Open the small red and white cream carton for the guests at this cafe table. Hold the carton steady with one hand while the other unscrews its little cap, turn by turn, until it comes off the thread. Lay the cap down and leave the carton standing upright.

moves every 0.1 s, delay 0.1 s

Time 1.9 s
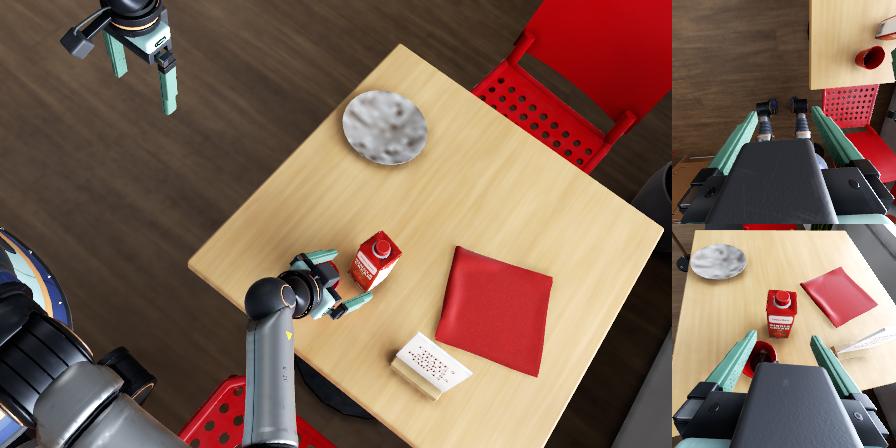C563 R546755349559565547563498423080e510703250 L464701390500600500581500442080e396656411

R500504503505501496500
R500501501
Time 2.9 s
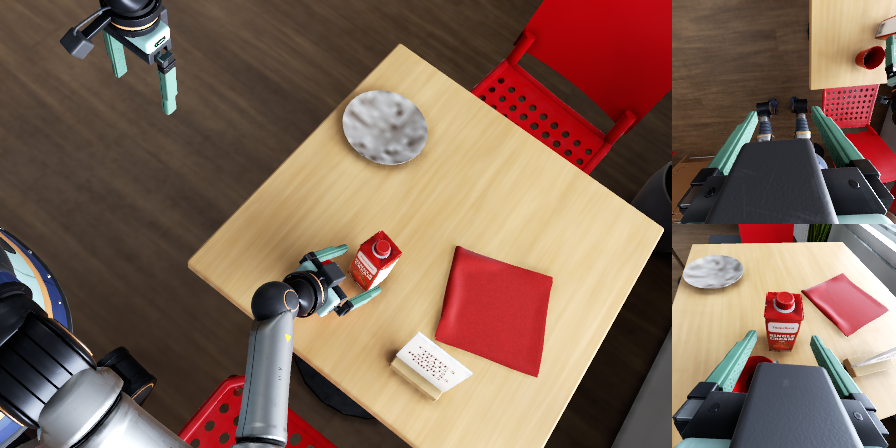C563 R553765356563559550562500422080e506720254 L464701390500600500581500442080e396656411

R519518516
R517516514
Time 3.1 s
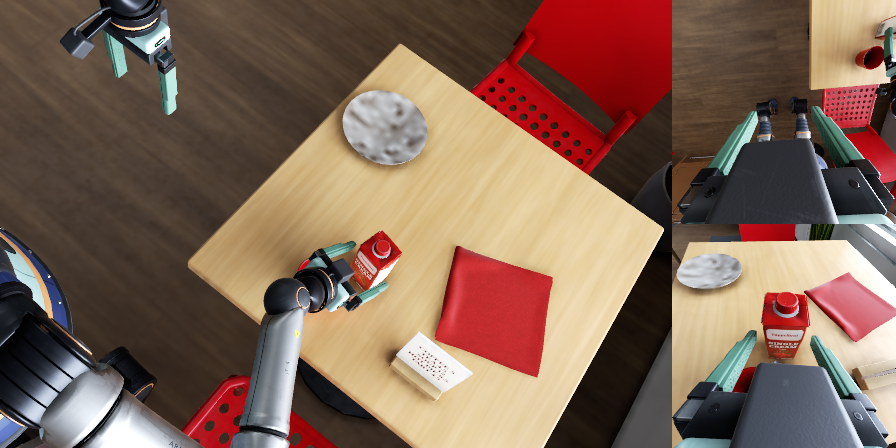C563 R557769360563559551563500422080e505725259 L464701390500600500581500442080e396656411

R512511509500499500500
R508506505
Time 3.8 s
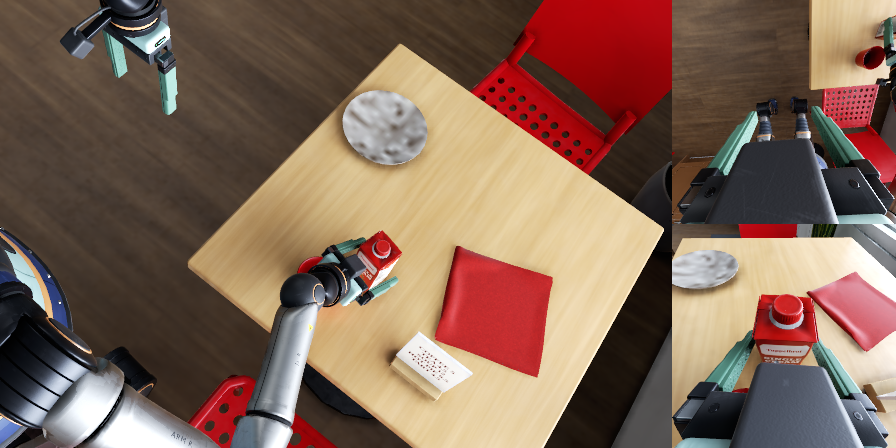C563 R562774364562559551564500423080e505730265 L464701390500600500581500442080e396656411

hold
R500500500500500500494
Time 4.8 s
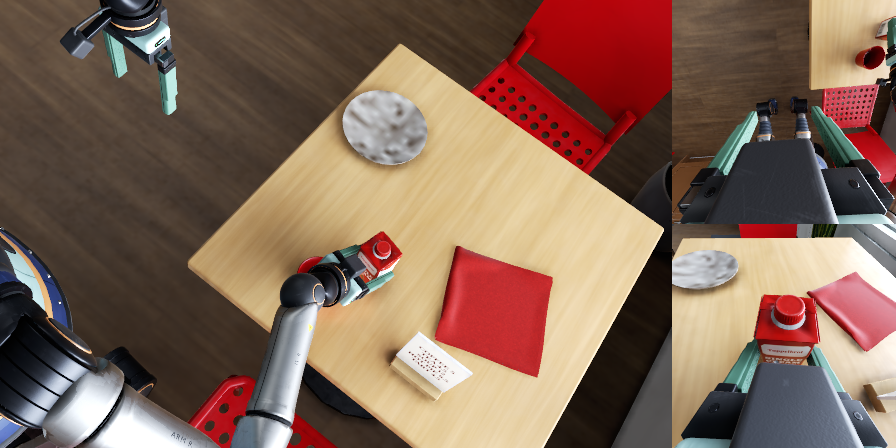C563 R562774364562559551564500423056e505730265 L464701390500600500581500442080e396656411

hold
R500497500500500500494
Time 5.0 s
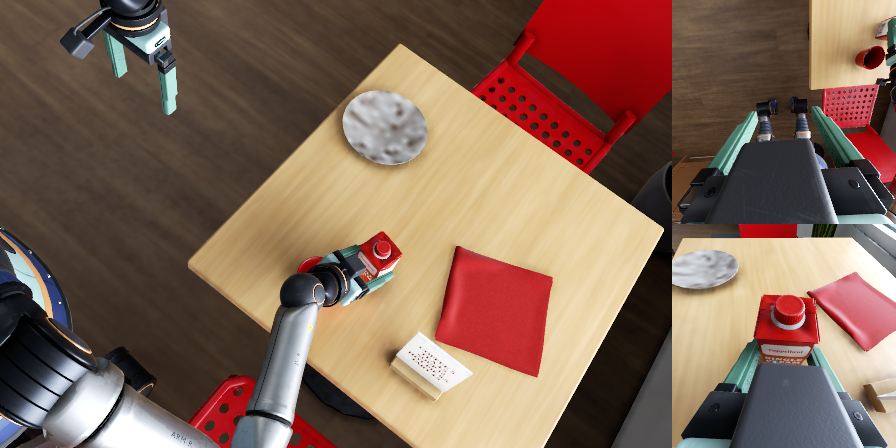C563 R562774364562559551564500423056e505730265 L464701390500600500581500442080e396656411

R500493500
R500485500
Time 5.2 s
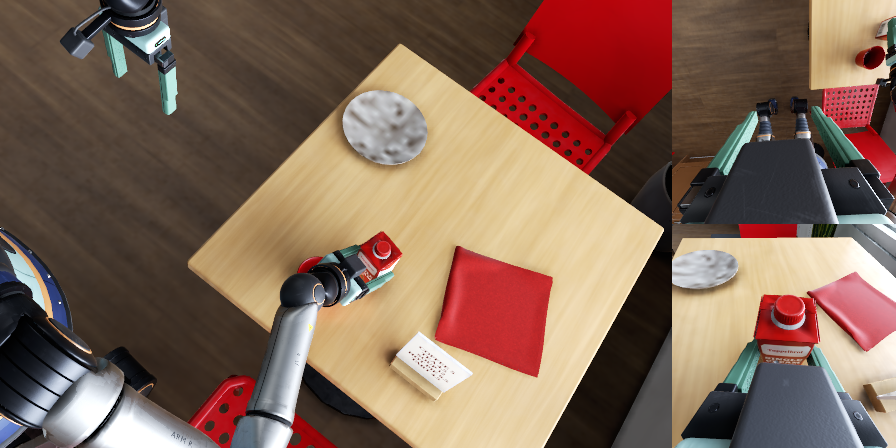C563 R562773363562559551564500423056e505729264 L464701390500600500581500442080e396656411

R500477500
R500471500
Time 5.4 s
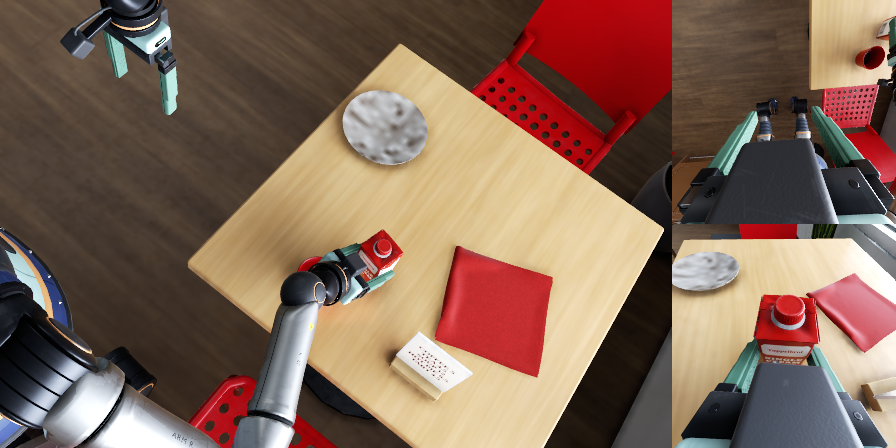C563 R562771363562559551564500423056e506728264 L464701390500600500581500442080e396656411

R500471500
R499471500
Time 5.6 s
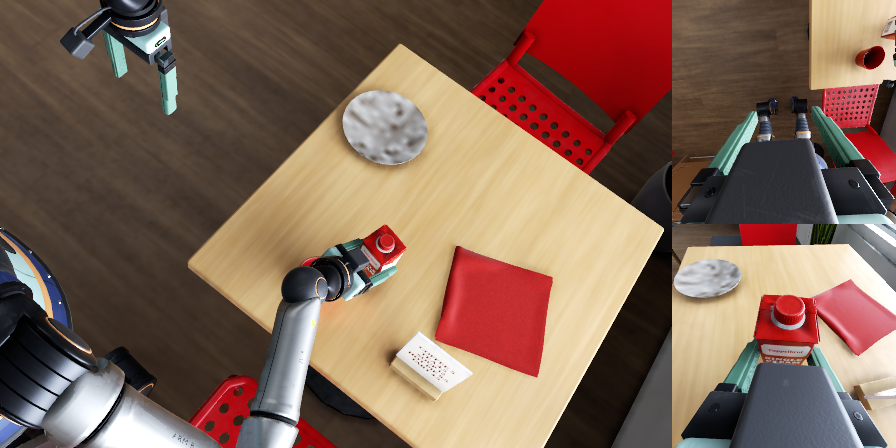C563 R562765363562559551563500423056e507726263 L464701390500600500581500442080e396656411

R499472500
R500475500e506488499
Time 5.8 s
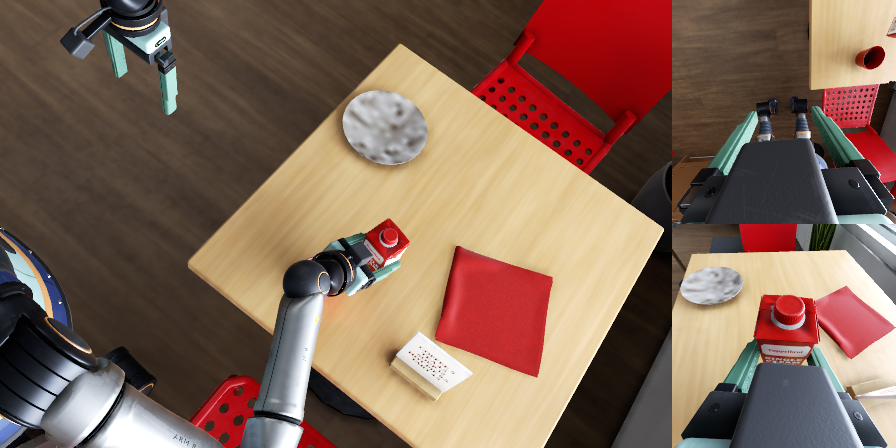C563 R562759363562559551564500423056e509723263 L464701390500600500581500442080e396656411

R501483500e505491500
R500490501e502496499
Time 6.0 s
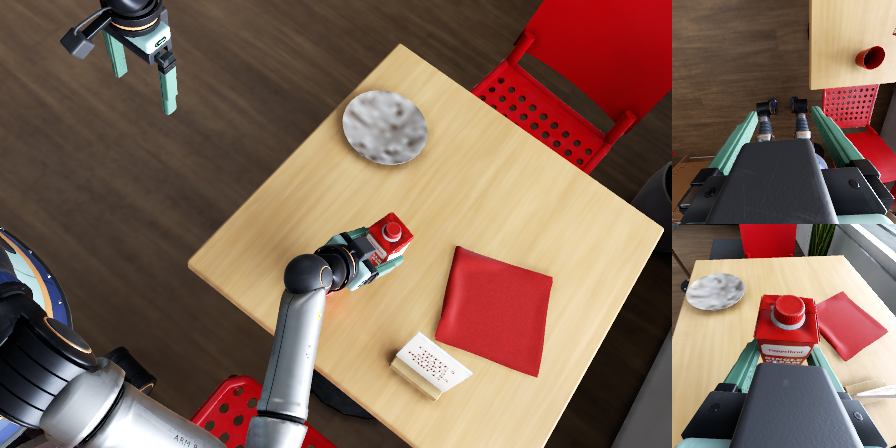C563 R562753363562559551563500423056e510720263 L464701390500600500581500442080e396656411

Re501498500
hold
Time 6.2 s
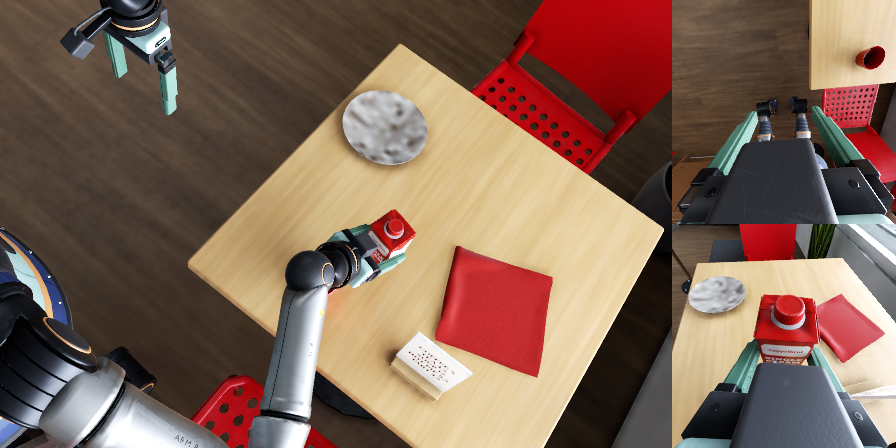C563 R562751364562559551564500423056e511719263 L464701390500600500581500442080e396656411

hold
R495500502 L501501501500508500466
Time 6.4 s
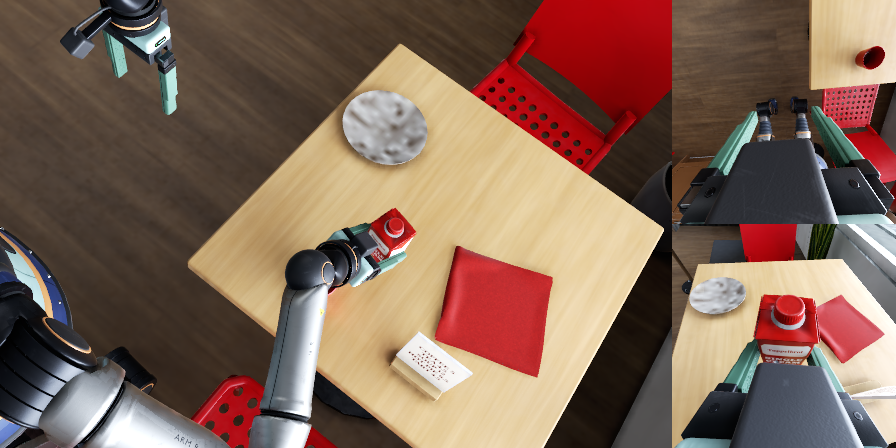C563 R562751364562559551564500423056e511719263 L464701390500600500581500442080e396656411

R489499505 L503503502500519500500
R479499510501498500500 L506506504500535500500
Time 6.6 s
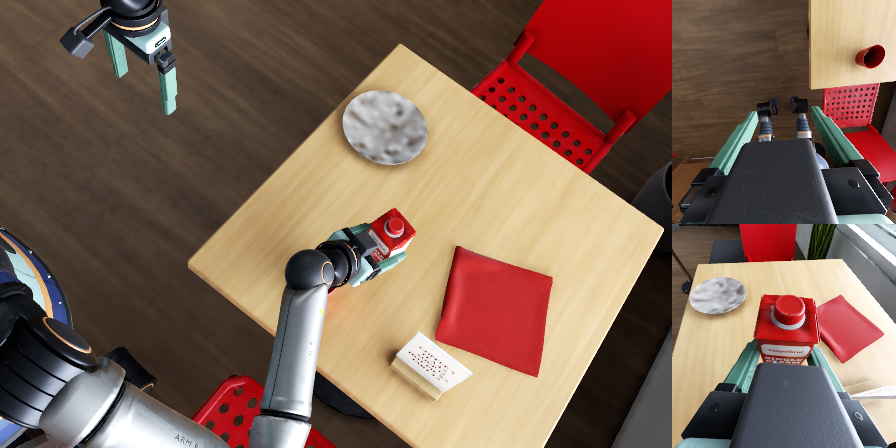C563 R561751364562559551564500423056e511720263 L464701390500600500578500438075e396656411

R471500514501497500500 L508509506500550500500
R461501518500497500500 L509509507500557500500e508511500
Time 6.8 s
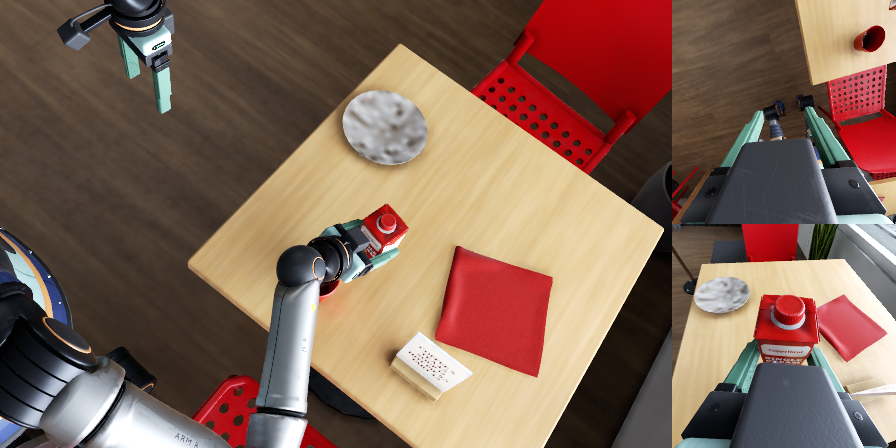C563 R557751366562559552564500423056e510721264 L465702391500600500561500421057e398658411

R456499522500496499500 L509509508500557500500e507509499
R451500523500496500500 L509510508500559500500e508510498
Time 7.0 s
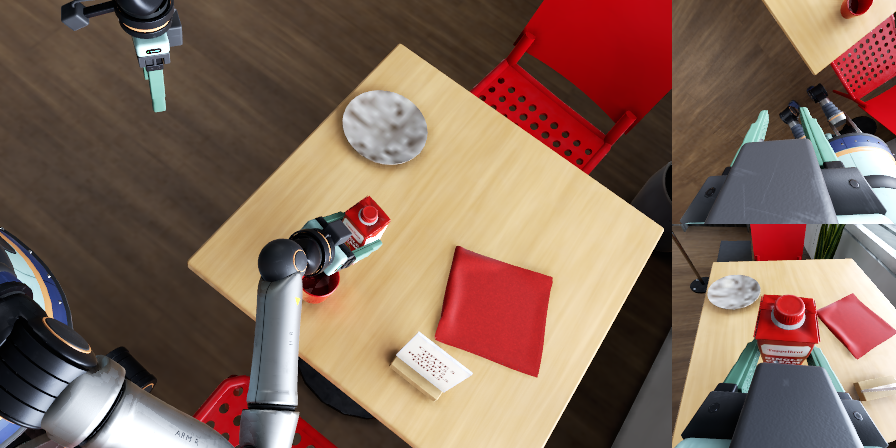C563 R549751370561559554566500425056e509724266 L467704393500600500523500403046e400661411

R452500523500496500500 L509510507500558500500e508511498
R452500523500496500500 L509509506500558500500e507510498
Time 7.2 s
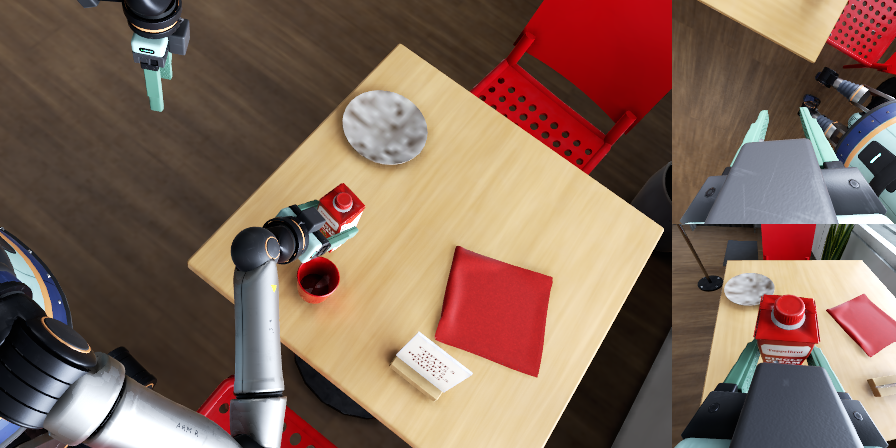C563 R541751373560558555568500427056e508729271 L469706394500600500491500400046e401663411

R452499523500496500500 L509509507500559499500e507509498
R452500523500495500500 L509510507500558499500e506509498
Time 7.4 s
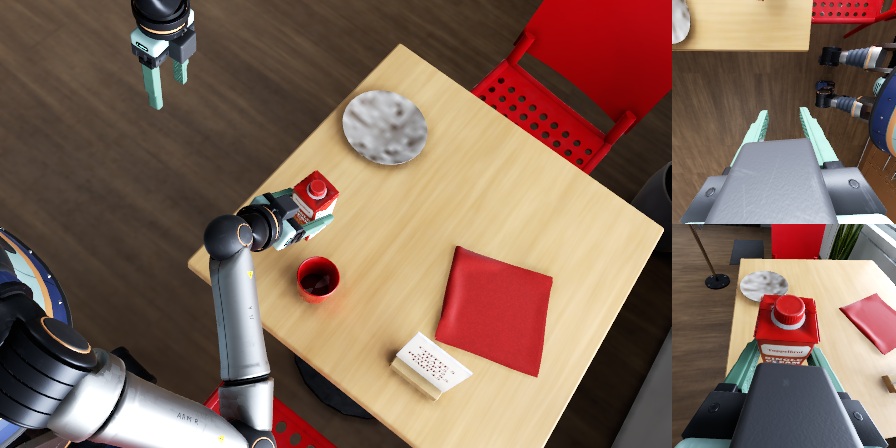C563 R528751379558558557570500429056e506734277 L471708396500600500440500420046e403666410

R451500524500495500500 L509511507500559499500e506509498
R452500523500496500500 L508511506500558500500
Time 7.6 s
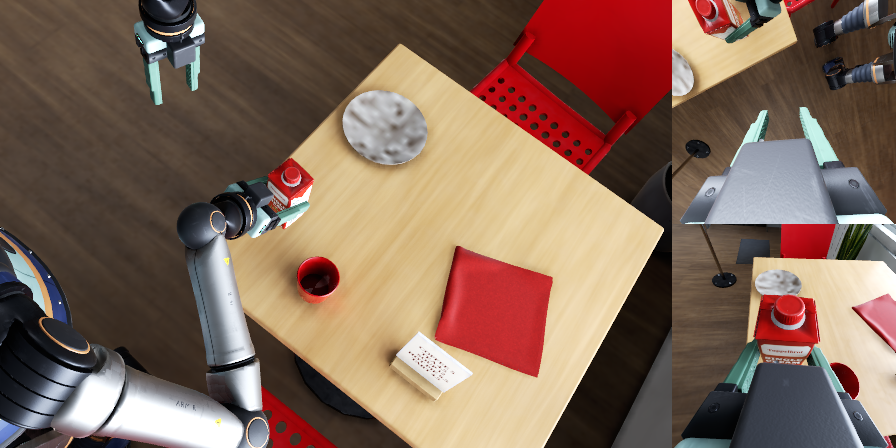C563 R517751384556558559573500431056e503738284 L473710397500600500412500452046e404668410

R453500522500496500500 L507512505500557500500
R452499523500496500500 L505513504500558499500
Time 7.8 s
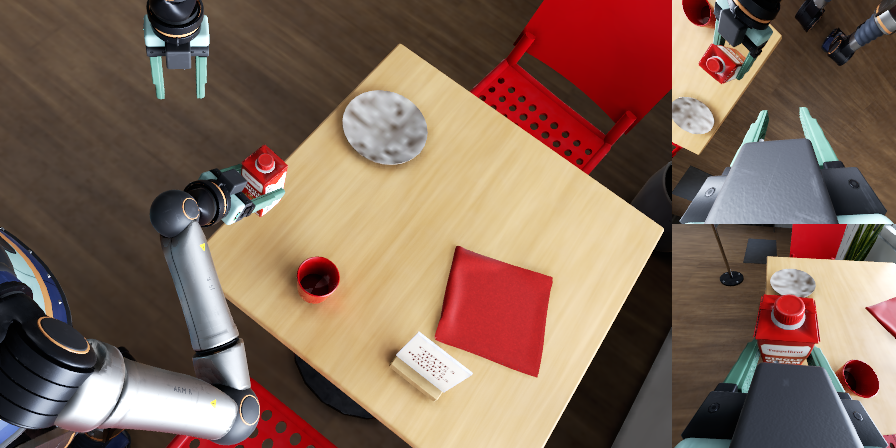C563 R506751389554558561575500434056e500742292 L475713399500600500400500494046e406670409

R453500523500496501500e482509534 L503513502500557499500e501507502
R457500521500496501500e483506531 L501513501500553500500e500506502
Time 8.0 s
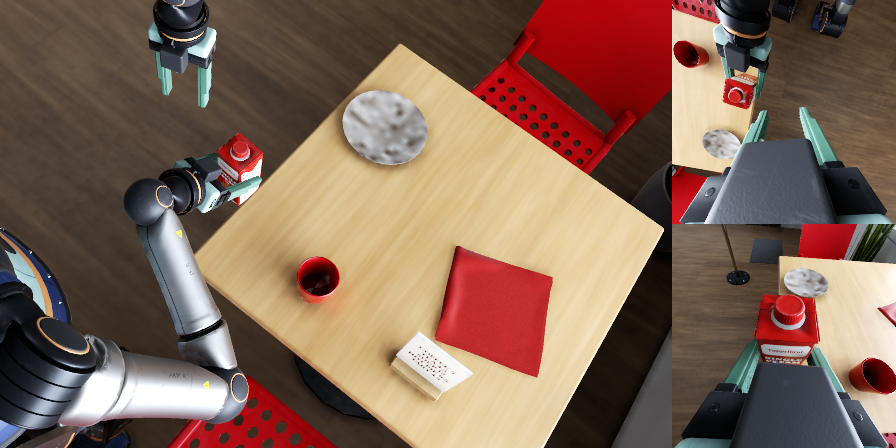C563 R496751394552558562577500436056e495746299 L476716400500600500407500536046e407672409

R463500517500496500500e483506525 L501511500500545500500e500506502
R473500512500497500500e487504518 L501508500500532499500
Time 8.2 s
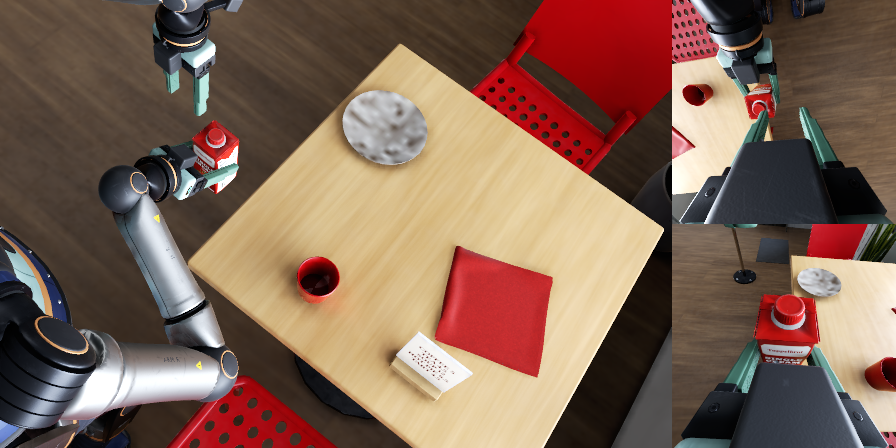C563 R489751397551559563578500437056e491747306 L477718400500600500422500563046e407674409

R484499507 L500505500500519499500
R493499503 L500502500500509500500
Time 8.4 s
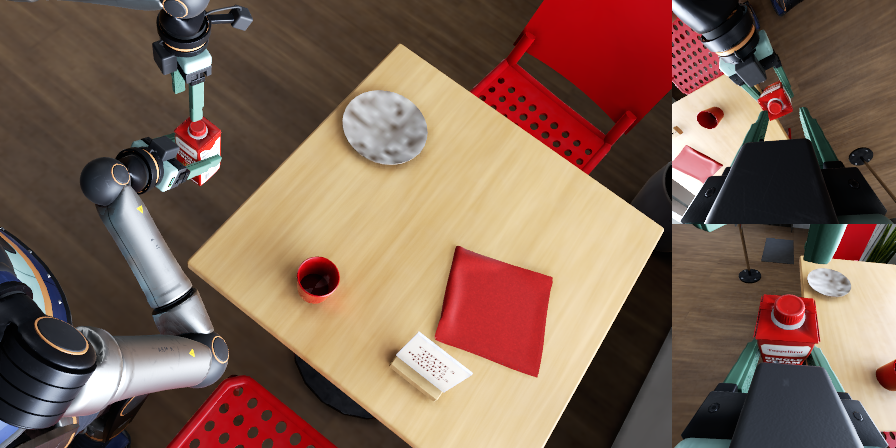C563 R480751401549559565580500440056e488748311 L477720400500600500449500586046e407675410

L500500500
hold
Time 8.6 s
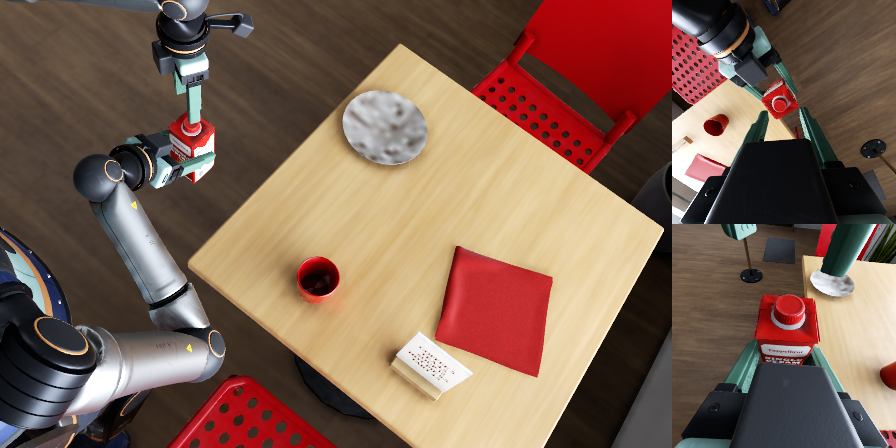C563 R478751402549559565580500440056e487748312 L477721400500600500456500590046e407675410

L500500500500500500500
hold
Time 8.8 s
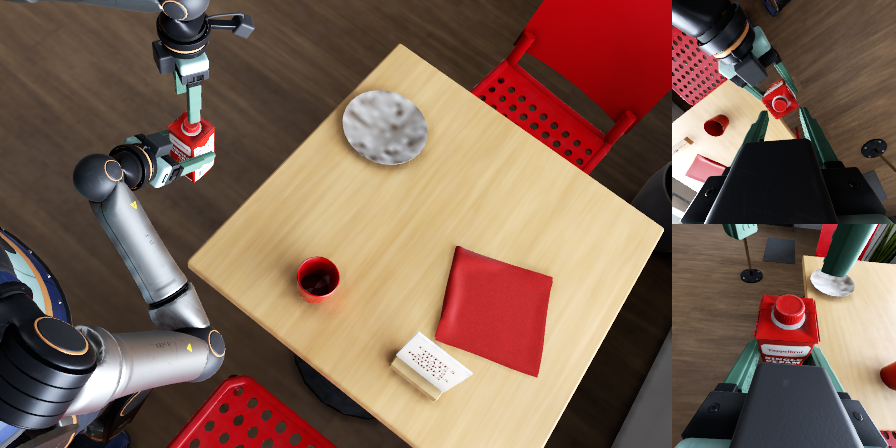C563 R478751402549559565580500440056e487748312 L477721400500600500456500590046e407675410

L500501500
L501507498
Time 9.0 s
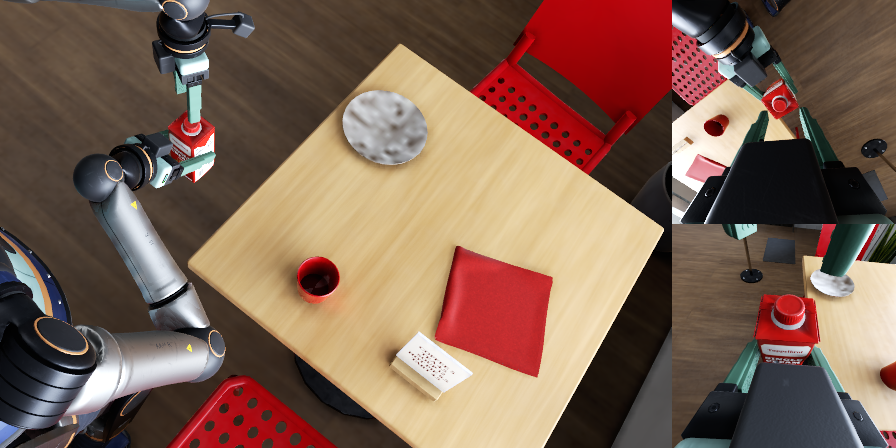C563 R478751402548559565580500440056e487748312 L477721400500600500456500590046e407675410

L502515496
L503522496
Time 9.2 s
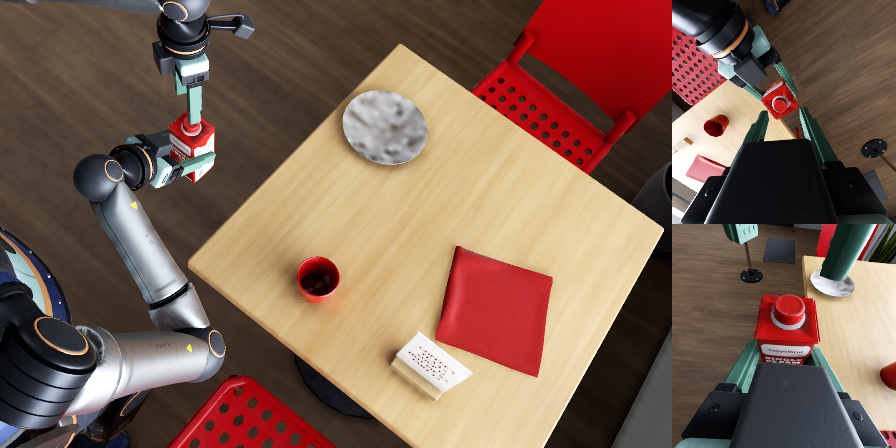C563 R478751402548559565580500440056e487748312 L477721400500600500456500590046e407676410

L503525497
L501520498
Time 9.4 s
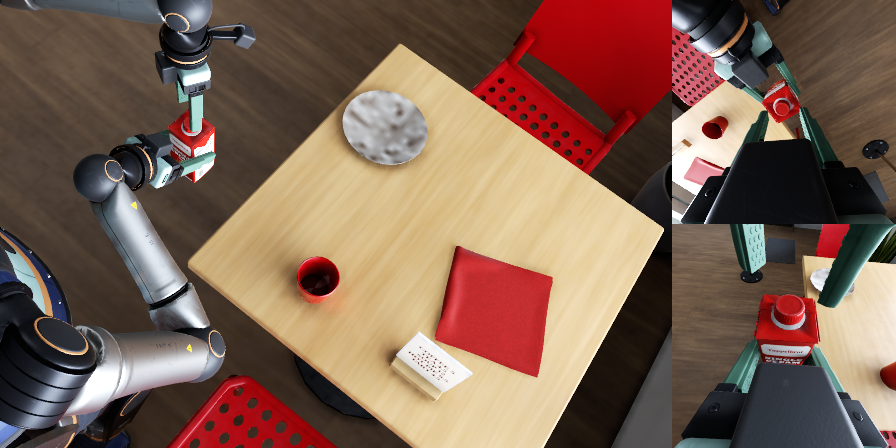C563 R478751402548559565580500440056e487748312 L478727399500600500456500590046e408678410

L500512499
L500506500
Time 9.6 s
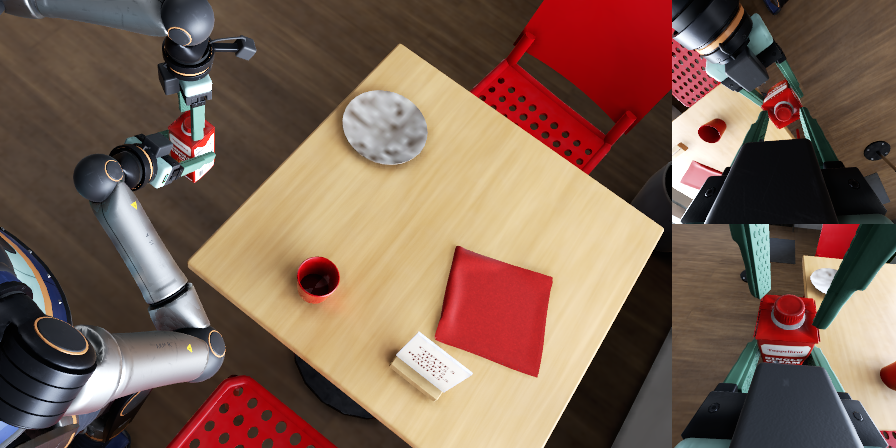C563 R478751402548559565580500440056e487748312 L478731398500600500456500590046e408681410

hold
hold
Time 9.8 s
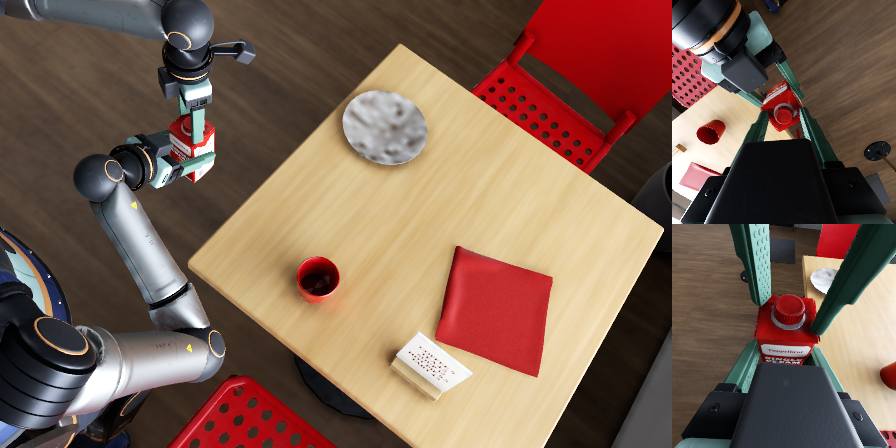C563 R478751402548559565580500440056e487748312 L478733398500600500456500590046e408682411

hold
L500499500500500500460
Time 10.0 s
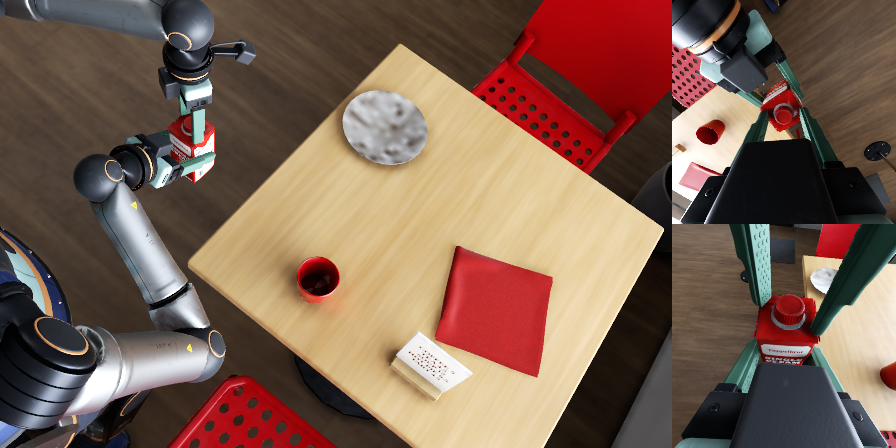C563 R478751402548559565580500440056e487748312 L478733398500600500456500590046e408682411

L500499500500500500460
L500500500500500500460
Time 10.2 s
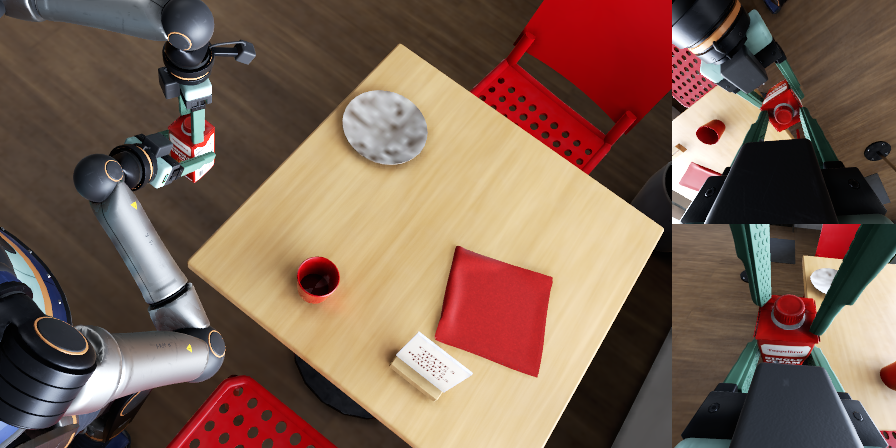C563 R478751402548559565580500440056e487748312 L478733398500600500456500590042e408682411

L500500500500500500466
hold
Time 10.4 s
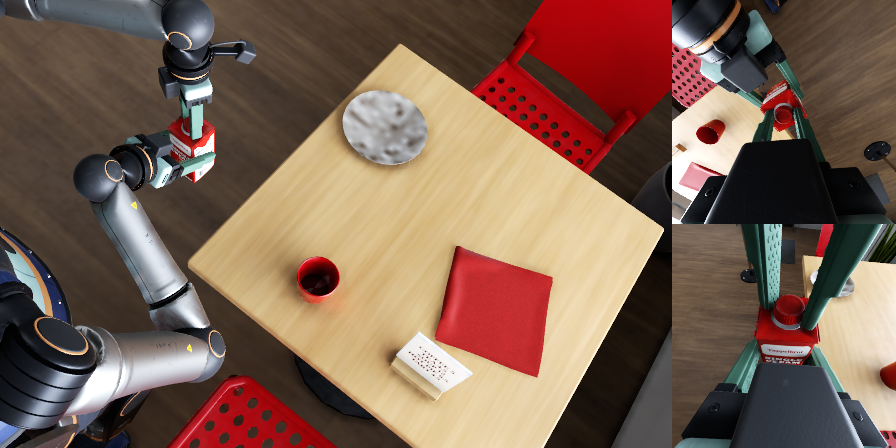C563 R478751402548559565580500440056e487748312 L478733398500600500456500590027e408682411

hold
L499500500500496500500
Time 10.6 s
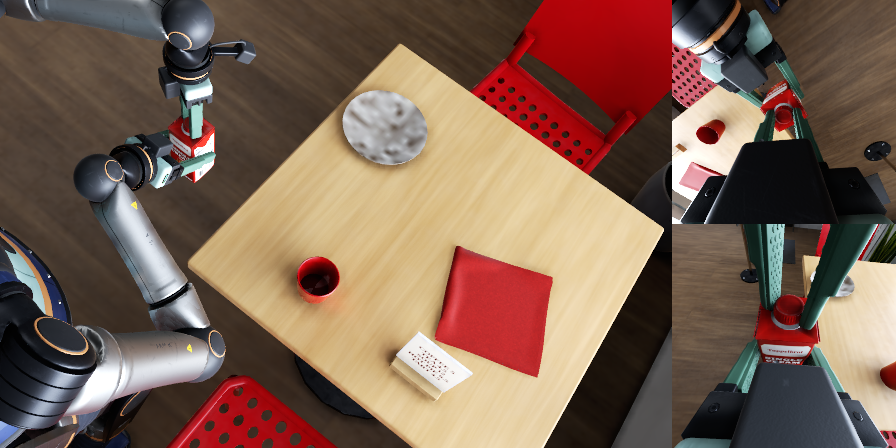C563 R478751402548559565580500440056e487748312 L478733398500600500456500590026e408682411

L499500500500487500500
L500500500500473500500e500497500
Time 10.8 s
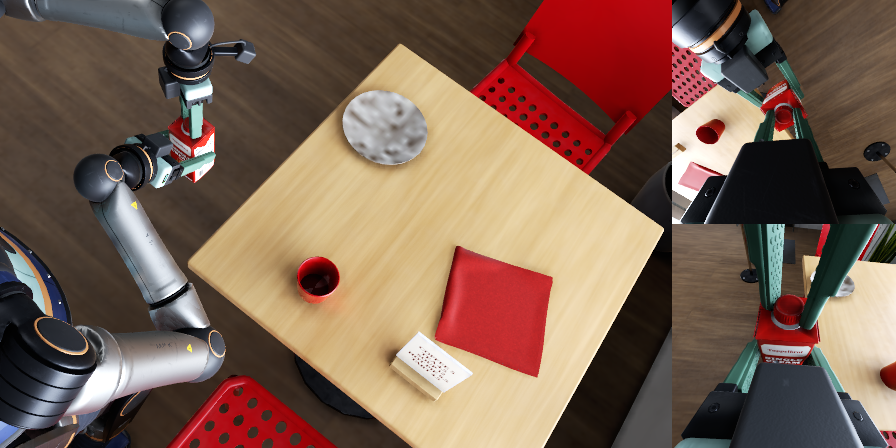C563 R478751402548559565580500440056e487748312 L478733398500600500455500589026e408682411

L500500500500457500500
L500500500501447500500
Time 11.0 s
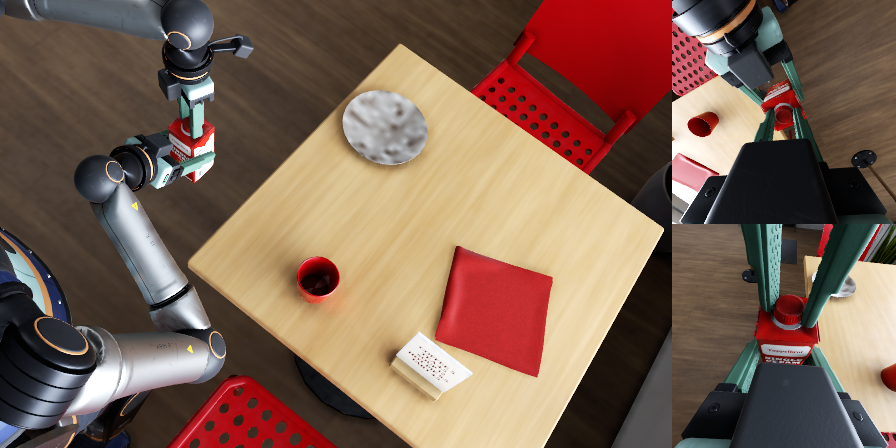C563 R478751402548559565581500441056e487748311 L478733398500600500440500580026e408682411

L500500500501445500500
L500500500500446500500e500497500
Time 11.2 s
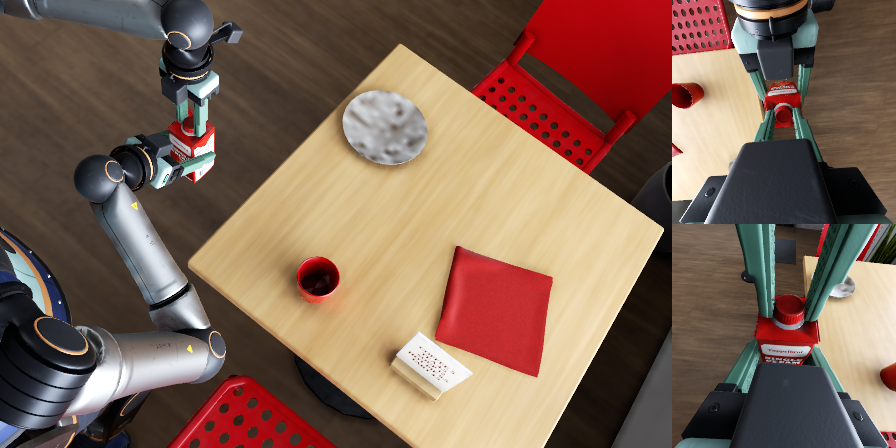C563 R478751402548559565580500441056e487748312 L478733398500600500420500559026e408682411

L500500500500446500500
L500499500501445501500
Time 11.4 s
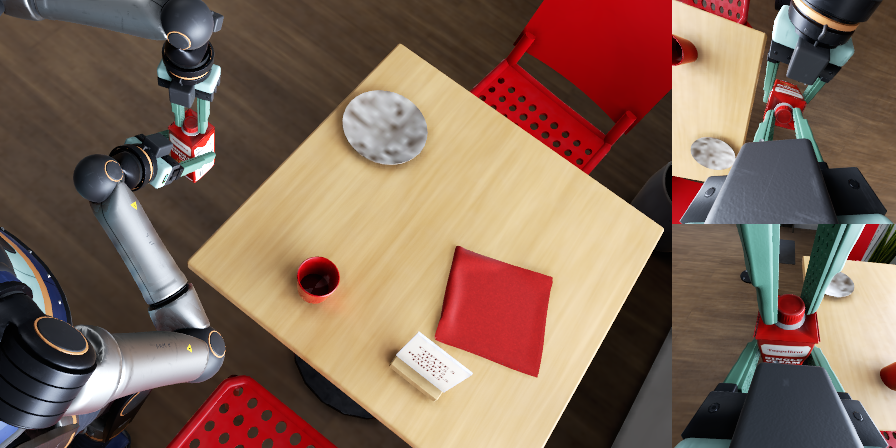C563 R478751402549559565580500440056e487748312 L478733398500600500401500513026e408681411

L500499500501445501500
L500500500501446500500e499497500
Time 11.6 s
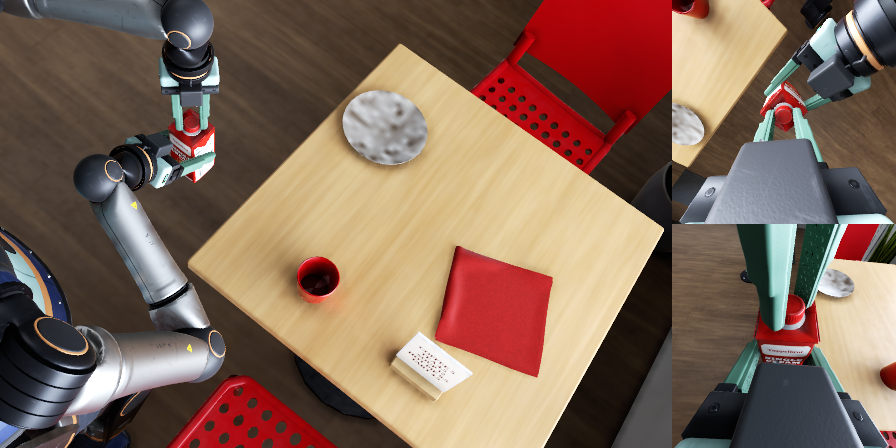C563 R478751402548559565580500440056e487748312 L478733398500600500404500472026e408681411

L499500500501446500500
L499500500500446500500
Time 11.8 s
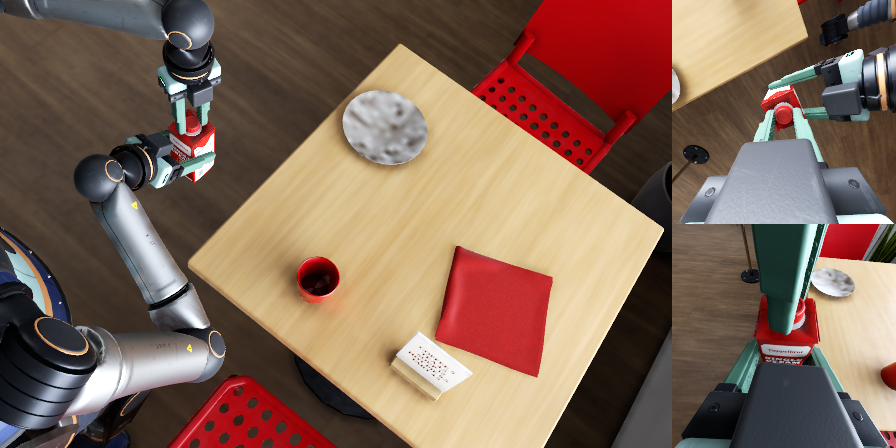C563 R478751402548559565580501440056e487748312 L478733398500600500423500436026e408681411

L500500500500445500500e500497500
L500500501500445501500
